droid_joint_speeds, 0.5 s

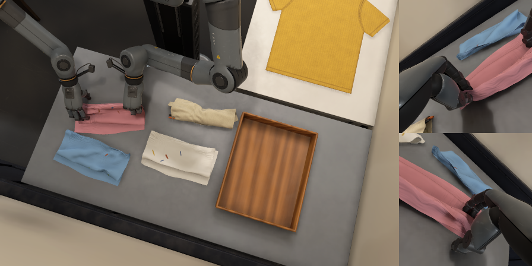R joints 39 65 -104 102 -28 -34 120, 414 -190 18, 1 6 -100, 97 23 2, 66, tips 17 6 124, 27 88 124, 6 87 124, -16 82 122. L joints 36 30 -102 105 -9 -87 126, 364 -3 52, 9 -5 -99, -97 -24 -7, 0, tips 16 -35 124, 24 -51 125, 6 -51 125, -13 -47 121. Torso joints 819. Base. Camera 603 350 1165, -19 -6 -98, -30 95 0

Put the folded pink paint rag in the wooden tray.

[0.01, -0.01, 0.00, 0.00, 0.01, 0.00, -0.01, 0.30, 0.000, 0.006, 0.001, 0.000, -0.017, 0.006, 0.000, -0.003, 0.002, -0.001, 0.007, -0.002, 0.00, 0.00, 0.00, 0.00, 0.00, 0.00, 0.00, 1.00, 0.000, 0.000, 0.000, 0.000, 0.000, 0.000, 0.000, 0.000, 0.000, 0.000, 0.000, 0.000, 0.000, 0.000, 0.000, 0.000]
